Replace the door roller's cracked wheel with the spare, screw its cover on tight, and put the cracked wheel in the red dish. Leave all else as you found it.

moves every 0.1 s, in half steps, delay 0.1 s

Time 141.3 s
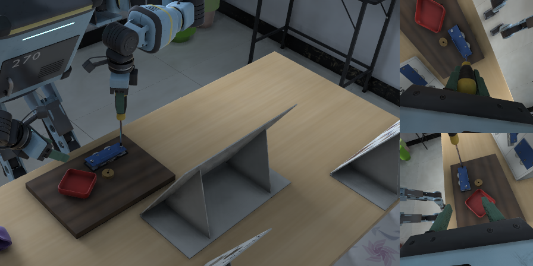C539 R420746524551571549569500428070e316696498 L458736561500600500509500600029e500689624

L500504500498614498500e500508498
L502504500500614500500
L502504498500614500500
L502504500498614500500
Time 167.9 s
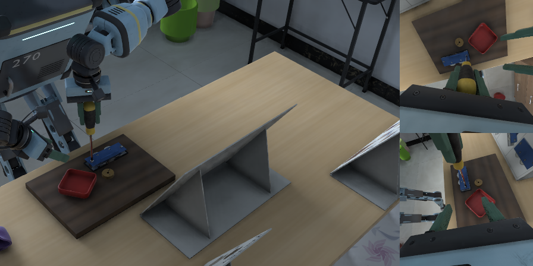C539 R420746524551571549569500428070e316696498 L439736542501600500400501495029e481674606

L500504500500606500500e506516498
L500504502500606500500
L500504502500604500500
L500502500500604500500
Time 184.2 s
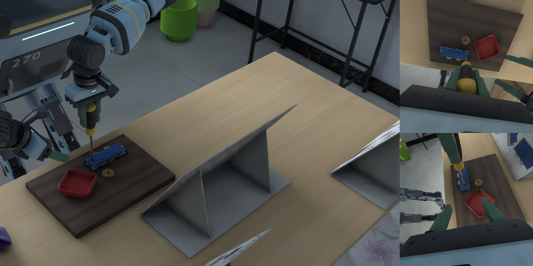C539 R420746524551571549569500428070e316696498 L439736542501600500418501443029e478668607

L500504500500614500500
L502504500500614500500
L502504500500614502500
L502504500500614500500e512524501
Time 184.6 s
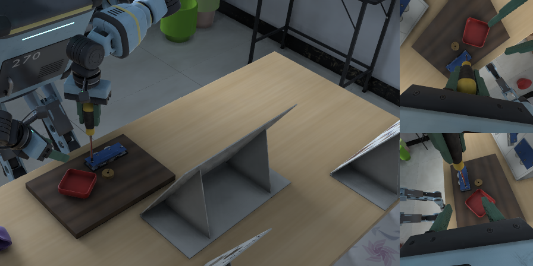C539 R420746524551571549569500428070e316696498 L439736542501600500403501526029e480673606

L500504500500614500500
L500504500500616500500
L500504500500616500500e504518496
L502504500500614500500
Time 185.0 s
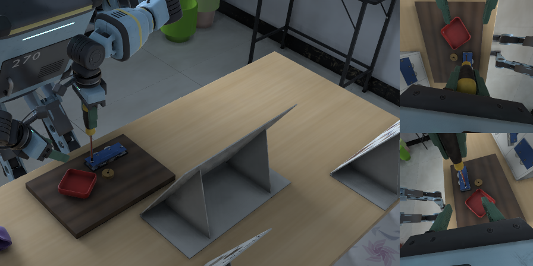C539 R420746524551571549569500428070e316696498 L439736542501600500458501591029e482678606

L502504500500614500500
L502504500500616500500
L500504500500616500500
L500504500500614500500e502514498
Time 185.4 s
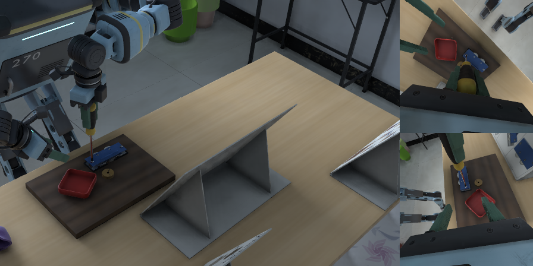C539 R420746524551571549569500428070e316696498 L439736542500600500542500591029e483682605

L502502500500614500500
L502502500500614500500
L502502500500606500500
L500492500
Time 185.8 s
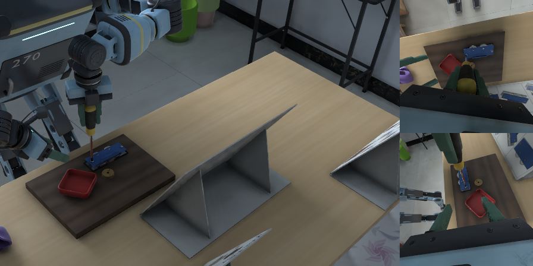C539 R420746524551571549569500428070e316696498 L439736542500600500597500526029e484685605

L500484500500498500500
L500486500500444500500e496478502
L500494500500406500500
L500498500500390500500
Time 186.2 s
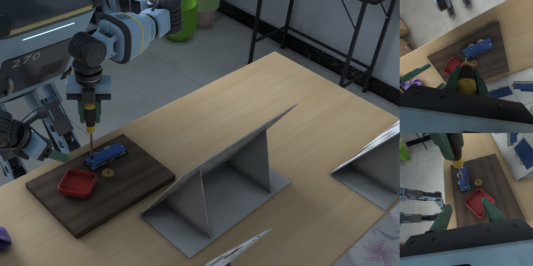C539 R420746524551571549570500428070e316696498 L440734542500600500595500530029e484683605

L500500500500390500500
L500500500500390502500
L500500502500390502500e500482506
L500500502502388502500
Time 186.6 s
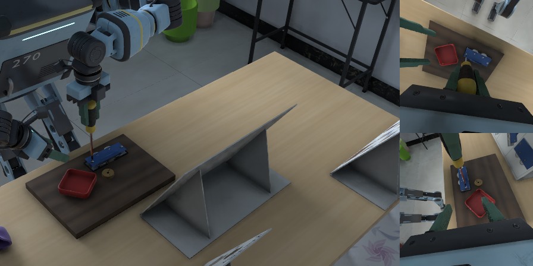C539 R420746524551571549569500428070e316696498 L439734542500600499541501591029e483680606

L500498500502388500500
L498498498500390500500
L498500500500388500500e494478504
L500500500500388500500
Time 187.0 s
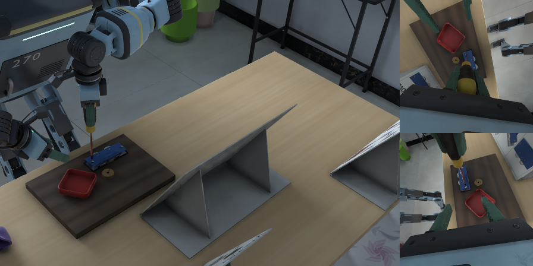C539 R420746524551571549569500428070e316696498 L439734542500600500468500595029e482677606

L500500500500388500500
L500500500500388502500e492476503
L500500500500390502500
L500498500500388500500
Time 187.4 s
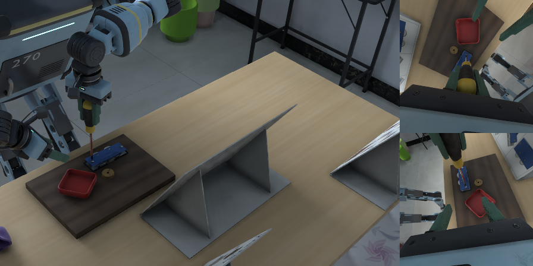C539 R420746524551571549569500428070e316696498 L439734542500600500407500537029e481672607

L500498500502388500500
L500500500502388500500e484472503
L500500500500388500500
L500498500500390500500
